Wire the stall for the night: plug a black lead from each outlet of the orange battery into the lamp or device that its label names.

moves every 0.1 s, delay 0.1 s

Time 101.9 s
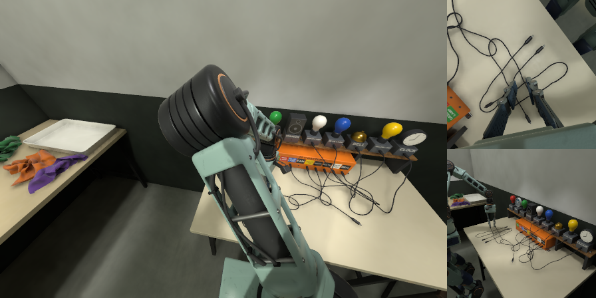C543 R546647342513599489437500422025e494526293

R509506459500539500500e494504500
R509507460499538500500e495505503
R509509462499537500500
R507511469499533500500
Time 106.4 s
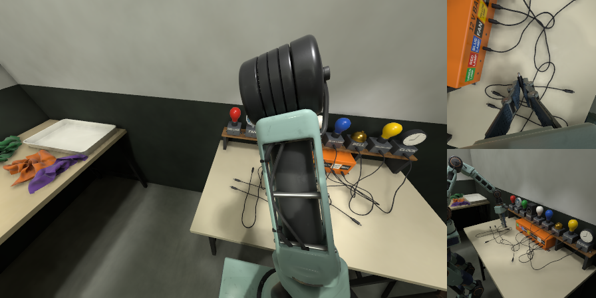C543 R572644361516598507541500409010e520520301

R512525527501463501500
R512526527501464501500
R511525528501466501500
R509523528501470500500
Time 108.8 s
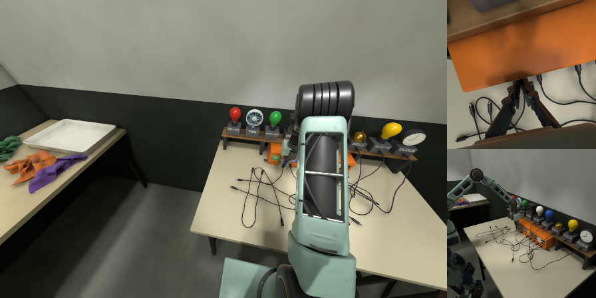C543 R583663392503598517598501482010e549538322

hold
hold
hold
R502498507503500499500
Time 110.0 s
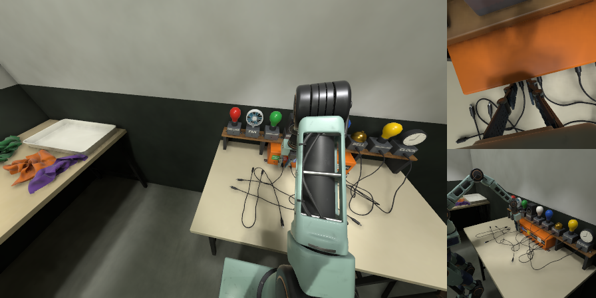C543 R583663393503598517598500482025e548538322

R495485496500501500500
R481479492500505500500
R465479489500508499500
R452483488500510499500
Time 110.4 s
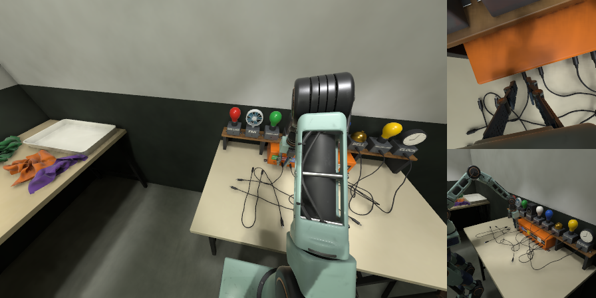C544 R578656390504598518597500477025e544533318

R448491488499510500500
R455500490499509500500
R466507493499508499500
R481511496
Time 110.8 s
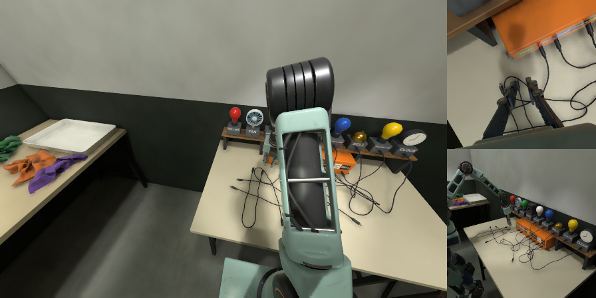C543 R557653385507598517593500463025e529527312

R493512499500502500500
R500508500
hold
hold
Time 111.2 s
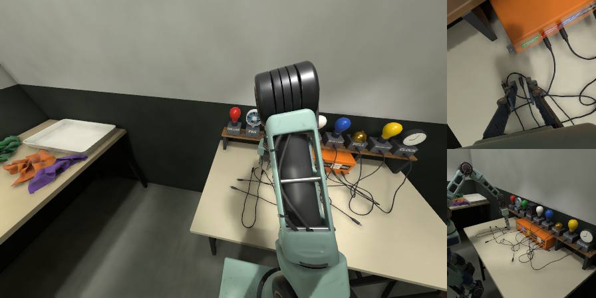C544 R554657384508598516592499460025e525528313

hold
R499504500500500501493
R498509499499499501500
R498516497
R498520497500498501500
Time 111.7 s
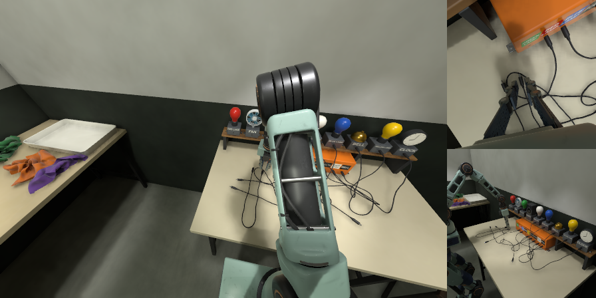C543 R554659384507599516592500461018e526529314

R498519498
R500516499
R499512499
R500507500500500500481
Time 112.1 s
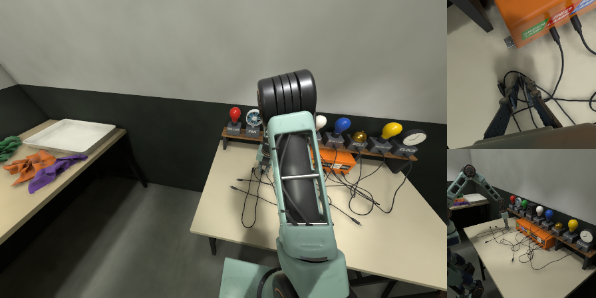C543 R553667383506599516593500462018e527533317

hold
hold
hold
hold
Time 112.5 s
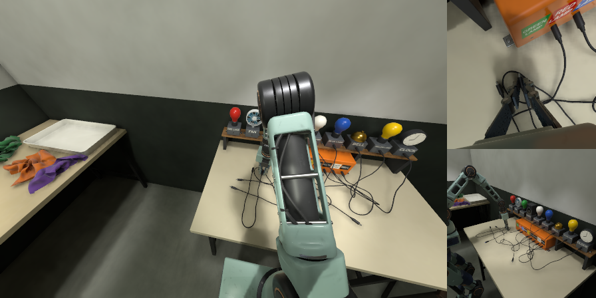C543 R553668383506599516593500462011e528534318

hold
hold
hold
R500493499
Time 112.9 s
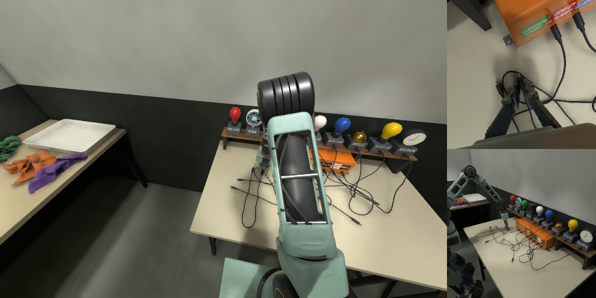C543 R553668383506599516593500462010e528534318

R502482498500499500500
R513466495500498500500
R526457493500496500500
R541459491500495501500e520480481
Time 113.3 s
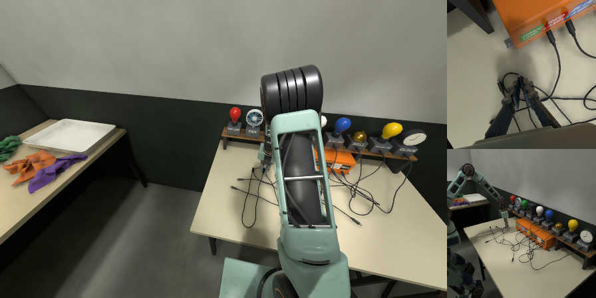C544 R555660382506598516593500464010e529529313

R553469490499494500500e526487487
R559486490499494500500e533496495
R563501490500494500500e537505503
R559519492500494500500
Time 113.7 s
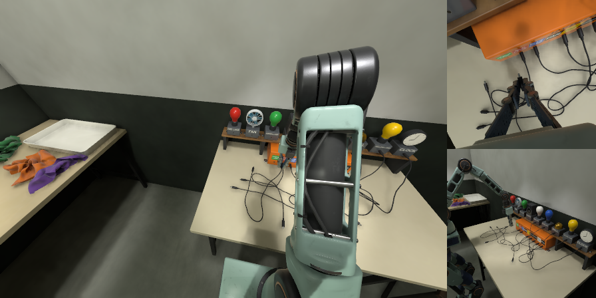C543 R577647378504599516596500472010e541523308

R553530496500494499500
R539532508501496499500
R525527518501497499500
R513518519
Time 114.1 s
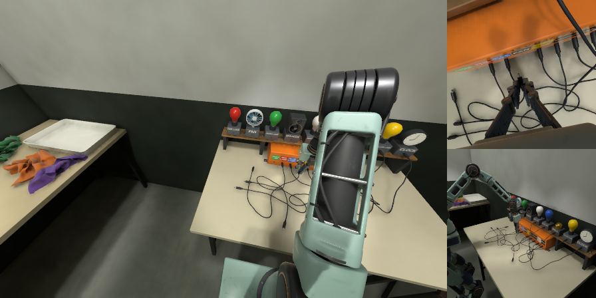C544 R598656376503599516598501480010e556531314

R505510515
R502504508
hold
hold
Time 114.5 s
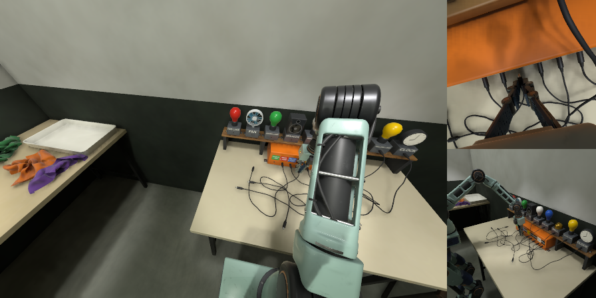C543 R603663384503599516598500481010e560538319

hold
hold
R502499502
R504498504
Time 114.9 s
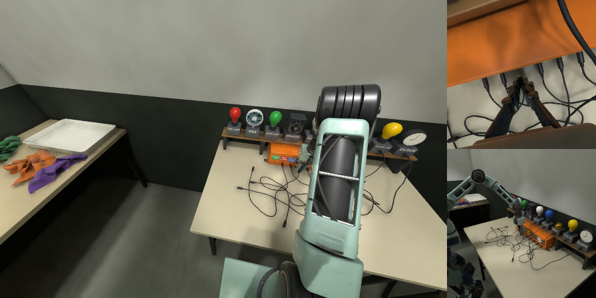C543 R603663384503599517598500481010e560538319

R505499504
R505499504
R504498506501499500500
R502499507
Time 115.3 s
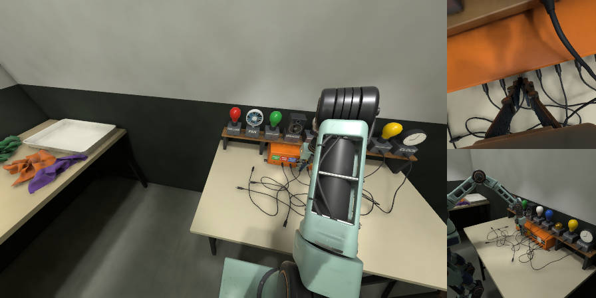C543 R606663386503599517598500481010e560539320

R501499508501500500500
R501499509502500499500
R502499511503500499500
R502498514
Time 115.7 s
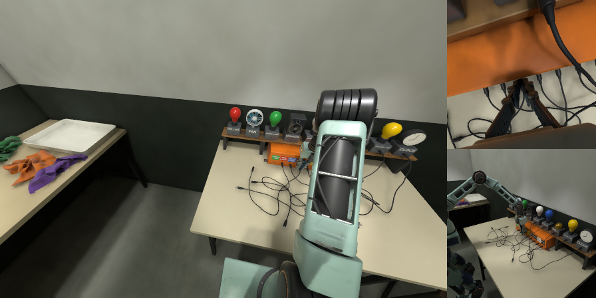C543 R606663388503598517598500482010e561540321

R503498516503500499500
R503497518
R503497518505500498500
hold
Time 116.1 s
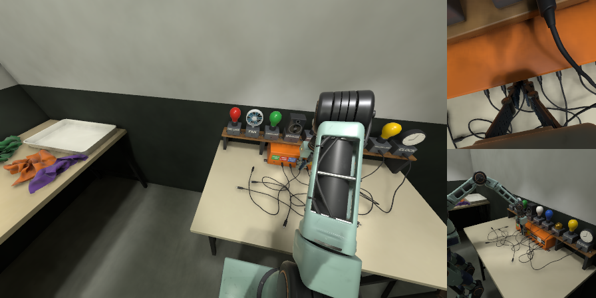C543 R606663389502599516598501482010e562542322

hold
hold
R503497518
R504496520506500499500
R504496521
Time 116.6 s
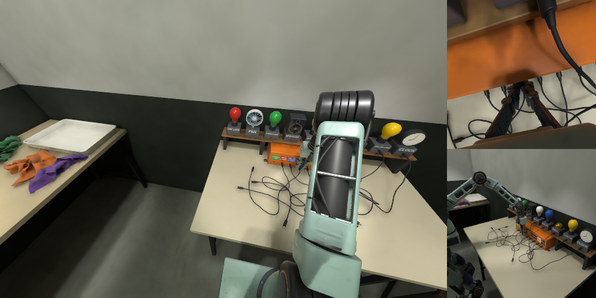C543 R606663390503599517598501482011e561542323

R503495518505500498500
R503495518
hold
hold
R502497509503500499500
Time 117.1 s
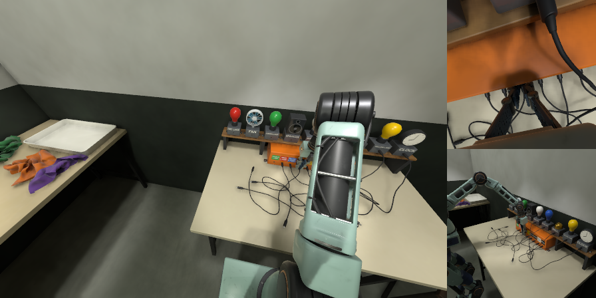C543 R606663390503598517598501481010e562542323

R500498502501500499500
R500498500500500499500
R500498500500500500515
hold
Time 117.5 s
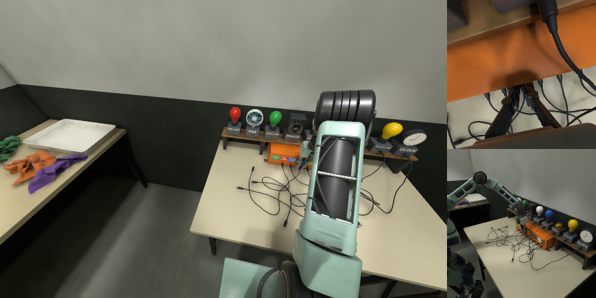C544 R606663389503598517598500481010e561541321

hold
hold
R499499500500499500500
R498492498500496500500
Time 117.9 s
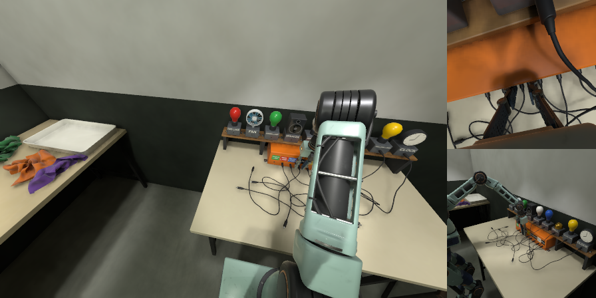C543 R606662389503598518598500481025e561541321

R496482495500491500500
R485469491500481500500
R471460488500472500500
R458461485500467500500
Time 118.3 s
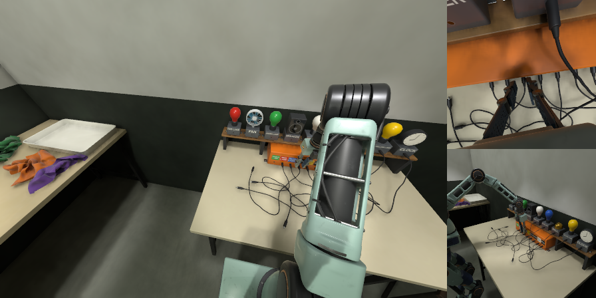C544 R603655387500598518600500497025e561535316

R449467485499464500500
R442478484499462500500
R438489483499462500500e484482482
R437499482499462501500e485488487
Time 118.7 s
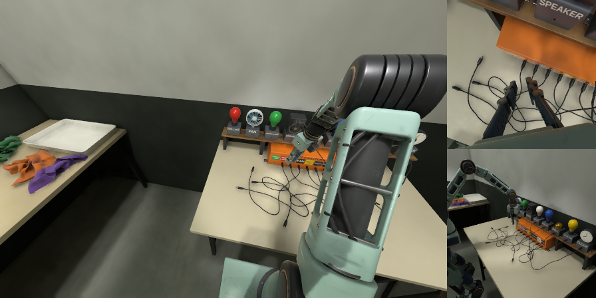C543 R585641381493598517590499543025e556522304

R436507482499462501500
R442517484500463500500
R447524485500465500500
R458528487499469501500
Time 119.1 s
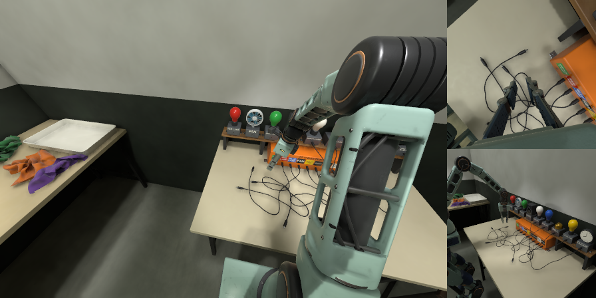C543 R555643372485599509546499589025e550518300

R471528492499475501500
R485524496500482501500
R495517498500489501500
R500508499500495500500
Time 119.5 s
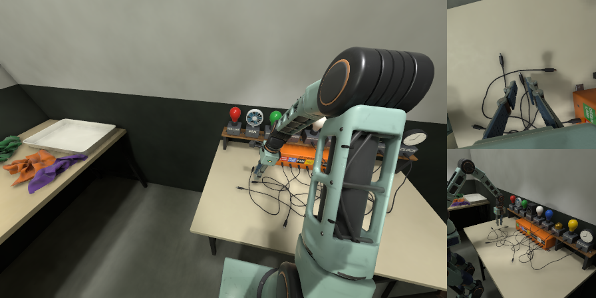C544 R541654368483599502509500600025e550522305

R500502501
hold
hold
R501505500
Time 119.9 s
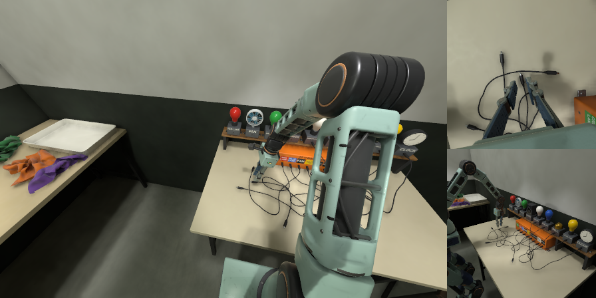C543 R541656368483599501504500600025e551523307

R500510501
R500517502
R500521502500500501500
R500520502
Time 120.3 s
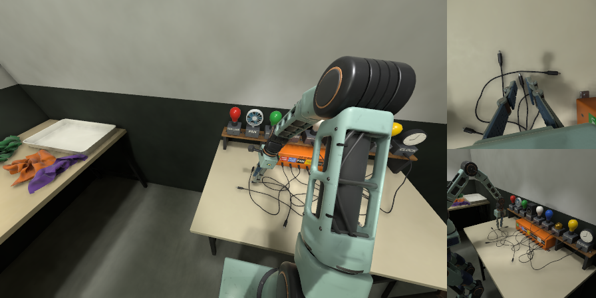C543 R541661368483599501504500600025e552526310

R500516501500500500500
R500511500
R500507500500500500474
hold
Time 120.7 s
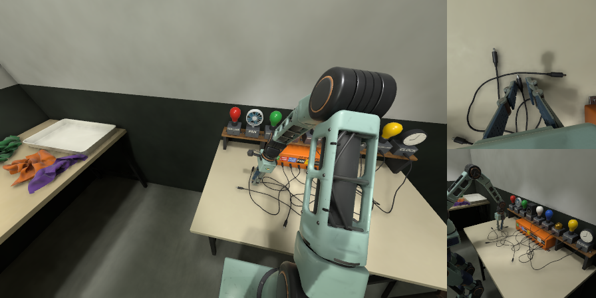C544 R541668369482598501504500600025e553530314

hold
hold
hold
hold
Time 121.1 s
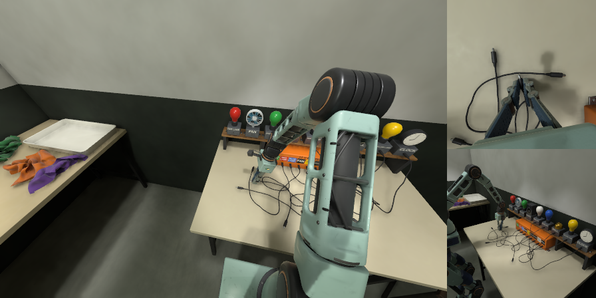C543 R541668369482598501504500600011e553530314

hold
hold
R502495498499504500500
R505486499499509499500
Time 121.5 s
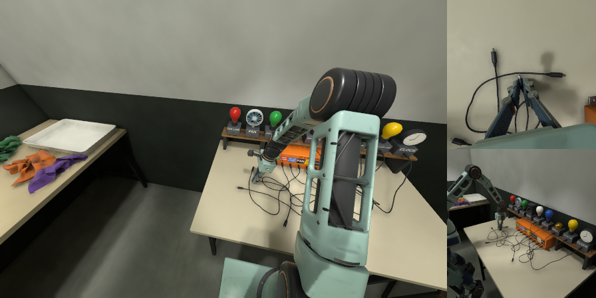C543 R541668369482598501504499600010e554530314

R511480503500519499500
R517482506500529500500
R521487508500535500500
R523492510500538500500e490495497
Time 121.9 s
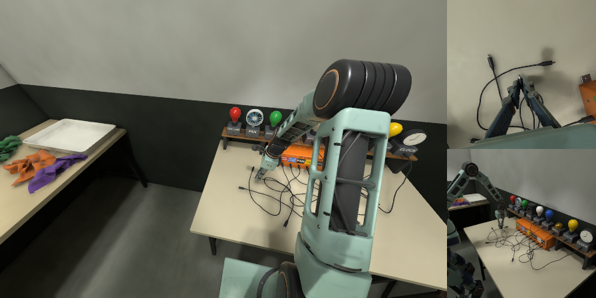C543 R546661370483598506532500595010e552525310

R523495511500538500500
R523497512500538499500
R523499512500538499500
R523500513500539499500
